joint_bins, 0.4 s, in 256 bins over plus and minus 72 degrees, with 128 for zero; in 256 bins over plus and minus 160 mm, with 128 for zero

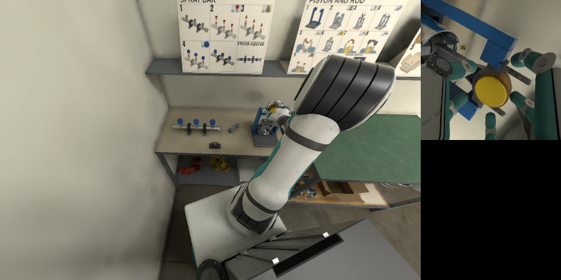R joints 55 14 133 134 40 -127, 486 -408 216, 83 -39 -39, 11 -58 81, 79, tips 0 -46 147, 54 -18 147, 23 31 146, -34 46 147, -44 -14 147. Torso joints 613. Base. Camera 11 160 771, 57 -20 -80, -33 -94 0

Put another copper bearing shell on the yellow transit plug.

127 129 127 129 127 128 127 128 128 128 128 128 128 128 128 128 128 128 128 128 128 128 128 128 128 128
